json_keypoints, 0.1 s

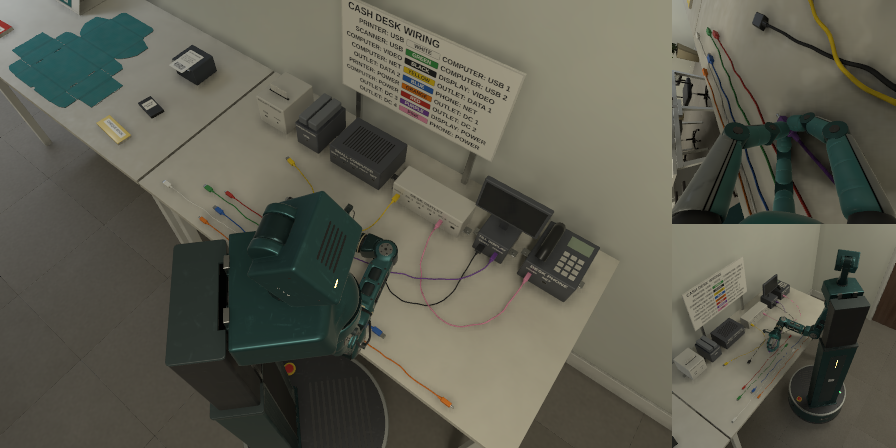R 89 420 17, -60 44 -67, 54 -39 -74, 2, tips 0 -2 146, 11 7 151, -11 6 151. Base. Camera 83 -327 1292, 4 53 -85, 99 -12 -3
{"arm": {"points": [161.2, 367.7, 96.9, 82.8, 424.1, 24.9, 94.6, 415.7, 8.7], "thumb": [0.0, -1.8, 145.8], "index": [11.4, 6.6, 150.8], "middle": [-11.0, 6.3, 150.9]}, "base": [0.0, 0.0, 0.000]}

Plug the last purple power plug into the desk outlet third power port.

{"arm": {"points": [160.2, 368.2, 98.2, 81.6, 424.2, 26.0, 93.8, 415.5, 9.4], "thumb": [0.0, 2.3, 143.6], "index": [-11.6, -5.4, 134.8], "middle": [12.0, -5.7, 134.9]}, "base": [0.2, 0.0, 0.000]}
